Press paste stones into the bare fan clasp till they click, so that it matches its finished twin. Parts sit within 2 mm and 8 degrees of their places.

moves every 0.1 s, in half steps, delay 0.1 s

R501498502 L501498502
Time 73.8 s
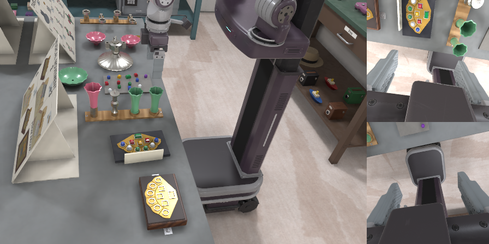C541 R506647578500600501479500598094e546539605 L496653483501600500479500598094e544552507

B500501497
B499503488
B498507477
B498511465
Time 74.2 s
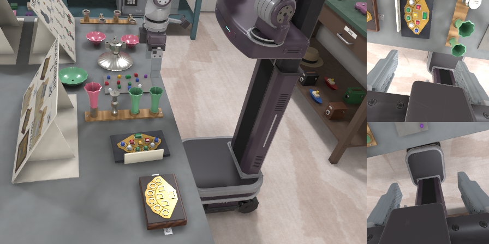C541 R506647579500600501482500598094e547540605 L494653485501600500482500598094e544552507

L504498500 B498514455
B497517446
B496519437
B496521430
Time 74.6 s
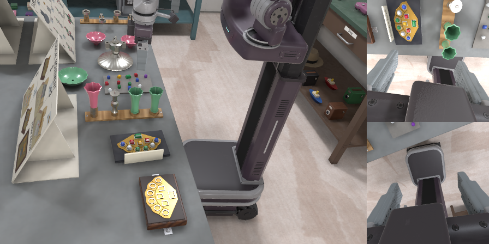C541 R510647585500600500496500600094e553540606 L484653494501600500496500600094e537552509

B497523425
B497524422
R502500499 B496524422
B496524422
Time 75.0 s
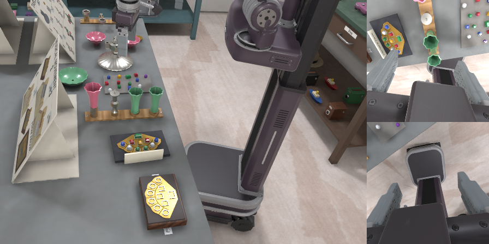C541 R518647596500600500521500598094e565540604 L470653514501600500521500598094e524552515

B496523423
B497521429
B497520434
B497518441
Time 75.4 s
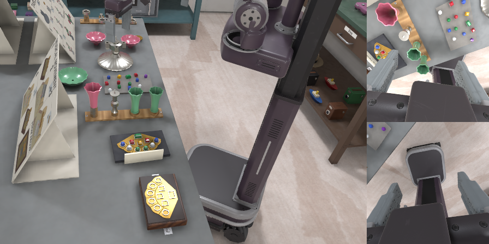C541 R526647602500600500540500592094e573540602 L463653531501600500540500592094e517552521

B497515450
B498512461
B498509471
B499505482
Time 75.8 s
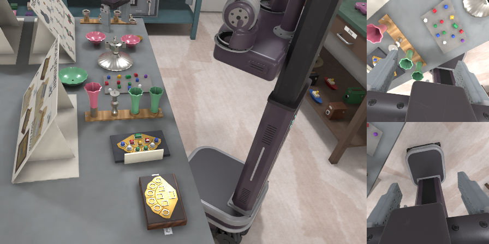C541 R531647605500600500552499585094e579540598 L460653543501600500552500585094e511552527

hold
hold
hold
hold
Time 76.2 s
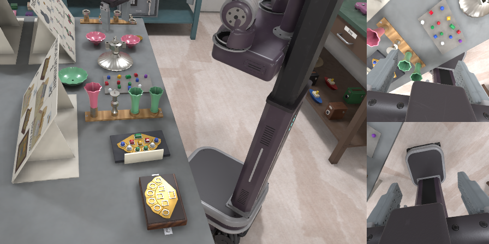C541 R533647606500600500554500584094e580540597 L459653546501600500554500584094e510552529

hold
L504520500501502502460
L506548501501504502460
L506576506500508500460
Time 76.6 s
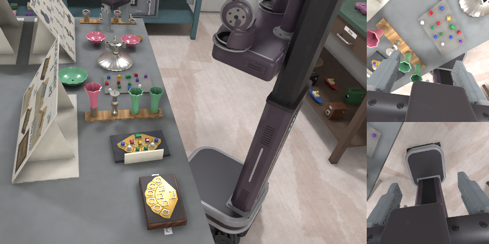C541 R533647606500600500554499584094e580539597 L460657546500600500555500584071e510553529

L506596506500512500464
L508606505501514502500
L510610505501516502500
L510608505499516503500
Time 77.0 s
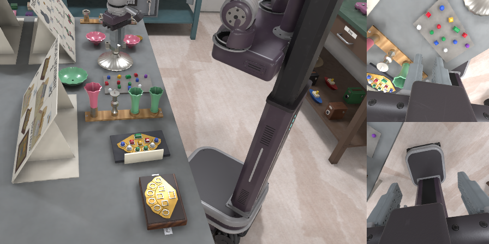C541 R532647606500600500554499584094e580540597 L461678547501600500562500579020e502563532

L510610505499516503500
L510610505501516502500
L509608504501514502500
L508596505501510502500
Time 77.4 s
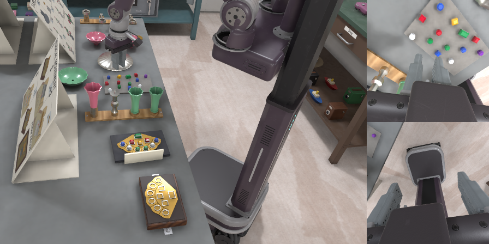C541 R533647606500600500554499584094e580539597 L462702548501600500571500571020e493580536

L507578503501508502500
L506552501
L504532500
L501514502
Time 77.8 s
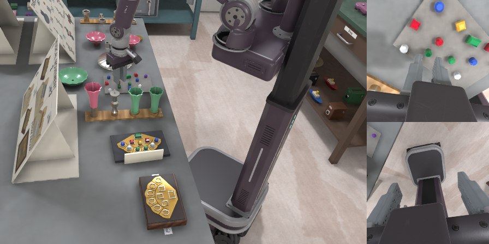C541 R532647606500600500554499584094e580539597 L463717548501600500574499567020e489596539

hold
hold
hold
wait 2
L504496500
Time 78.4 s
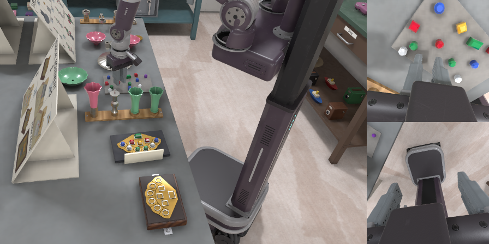C541 R533647606500600500554499584094e580539597 L463718549500600500574500567020e489596539

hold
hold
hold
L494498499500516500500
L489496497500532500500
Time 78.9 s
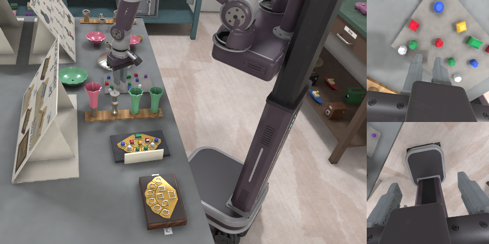C541 R533647606500600500554499584094e580539597 L464718549500600500574500567020e489596539

L489496497500538500500
L491496496499538503500
L491496496499538503500
L491496496500538500500
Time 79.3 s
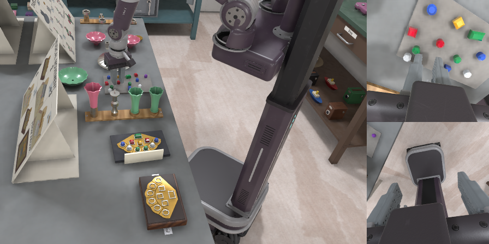C541 R532647606500600500554499584094e580539597 L461718548500600500589500546020e488597538

L489496497500538500500
L489498497500538500500
L489498497500536500500
L489500497500532500500
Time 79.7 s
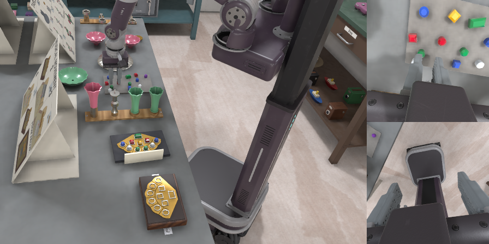C541 R532647606500600500554499584094e580539597 L458717547500600500599500516020e487598537

L491506496500520500500
L493512497
L499510498
L502502499499500503500
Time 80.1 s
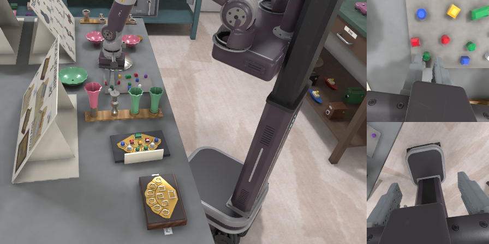C541 R532647606500600500554499584094e580539597 L456719547501600500600499504020e486600536

L503498501
hold
L503500501
L501508502
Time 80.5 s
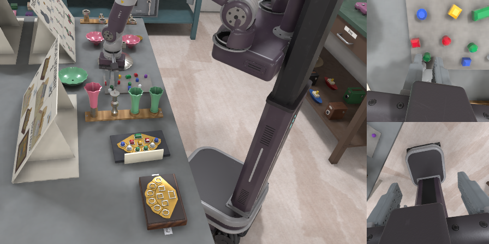C541 R533647606500600500554499584094e580539597 L456720547500600500600500503020e486600537

L499516503
L501516502
L500510500
hold
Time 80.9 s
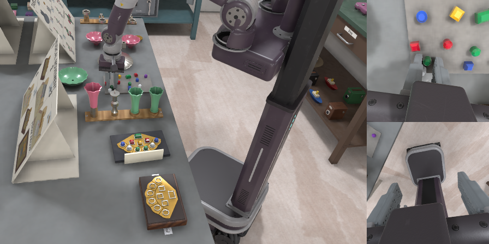C541 R532647606500600500554499584094e580539597 L456723547500600500600500503020e486604537

hold
L503498501500500500480
L503498501
hold
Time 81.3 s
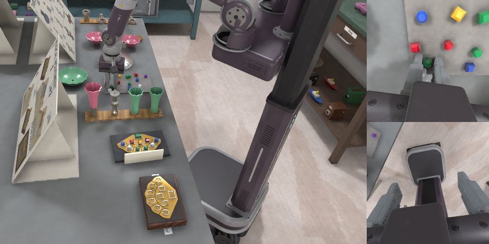C541 R533647606500600500554499584094e580539597 L456723547500600500600500504013e486604537

hold
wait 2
L502476499
L502452496
L513428483500494500500
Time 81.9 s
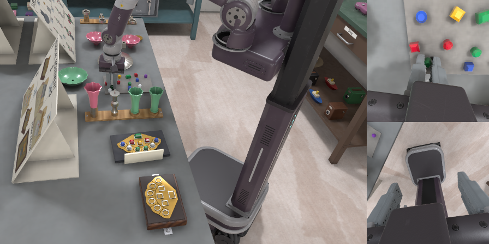C541 R532647606501600500554499584094e580539597 L456722547500600500600500503013e486602537

L523414465500486500500
L533412447499476498500
L538420436501466497500
L540430428501462497500
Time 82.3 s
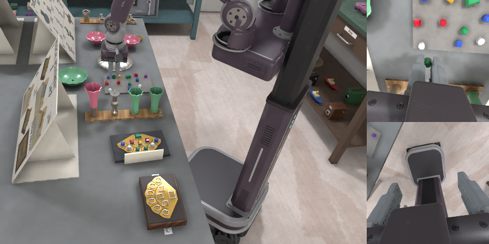C541 R533647606501600500554499584094e580539597 L459705540499600500599501513013e490585532

L541438421498462497500
L542448416499462498500
L545458409499462498500
L546474403499462498500
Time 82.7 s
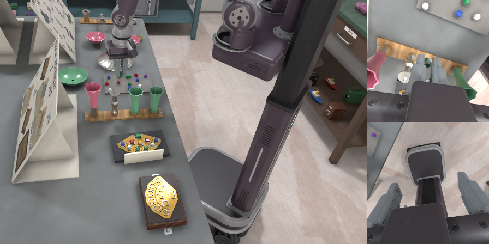C541 R532647606501600500554499584094e580540597 L468692524499600501592500540013e496570520

L544490400497462499500
L543500398497462499500
L540506398499462498500
L540510398499460498500
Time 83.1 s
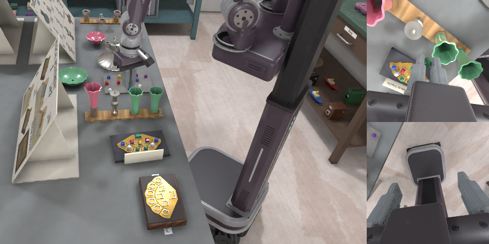C541 R532647606501600500554500584094e580540598 L476689503499600501577500564013e501566506

L539512396497460499500
L538512397497462499500
L538512397497462499500
L538514397497462499500
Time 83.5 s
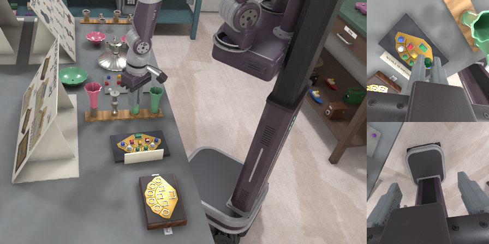C541 R532647606500600500554500584094e580540598 L484691481500600501556499583013e504568489

L535514396497462499500
L533516397499462498500
L532516396497462499500
L532514396497460499500
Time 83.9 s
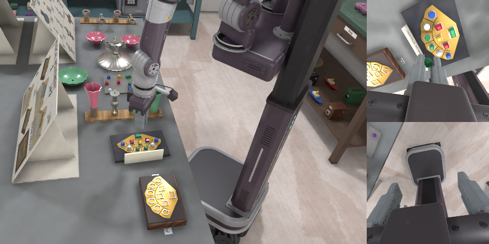C541 R533647606500600500554500584094e580540598 L491695460500600501530499595013e510572474

L532514396497460499500
L532516396497462499500
L529516395497462499500
L529522398498464501500
